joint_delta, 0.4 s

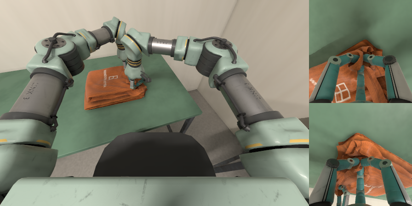R joints 96 0 -91 76 -119 97 119, 535 110 874, 13 14 -98, -33 94 10, 5, tips 0 -12 140, 7 4 138, -10 5 139. L joints 97 15 -102 45 -111 90 -68, 718 169 873, 24 -1 -97, 30 -95 8, 7, tips 0 15 141, 9 -5 139, -10 -5 140. Torso joints 245. Base. Head 0 52. Camera 102 1 1273, 61 0 -79, 0 -100 0

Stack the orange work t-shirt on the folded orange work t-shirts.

R500508500507500500500504t500498504i503502505m499501504 L497486500477502501490508t500503503i504498505m497497505 B500500500 E499500
